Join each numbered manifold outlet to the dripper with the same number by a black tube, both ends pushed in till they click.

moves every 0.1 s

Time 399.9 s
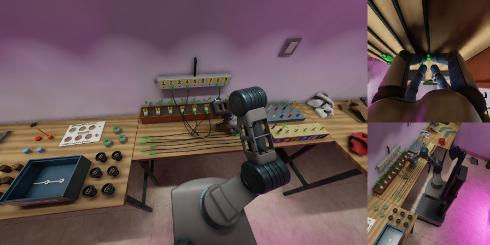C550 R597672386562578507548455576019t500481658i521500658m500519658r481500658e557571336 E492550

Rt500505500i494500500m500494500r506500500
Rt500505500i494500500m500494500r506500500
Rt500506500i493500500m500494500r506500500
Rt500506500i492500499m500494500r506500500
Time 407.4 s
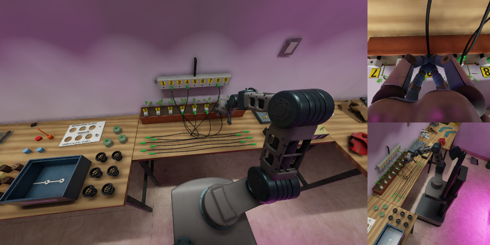C550 R564648405496581559426458552000t500488659i514500660m500506658r491500659e573553308 E492550

hold
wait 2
R499499501501500500500
R499499503502500500500
R499499505503500500500
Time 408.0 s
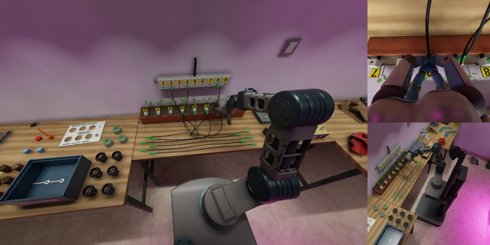C550 R564648405496580560426458552000t500488659i514500660m500506657r491500659e573553309 E492550

R499499507504500500500
R499499508504500501500
R499498509505500501500
R498498511
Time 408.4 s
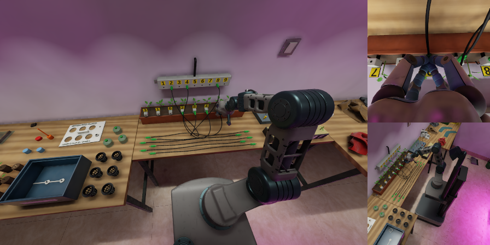C550 R564648406495578563426455550000t500488659i514500660m500506657r491500659e573553309 E492550

R498499512
R498499512
R498499514503500500500
R498499515
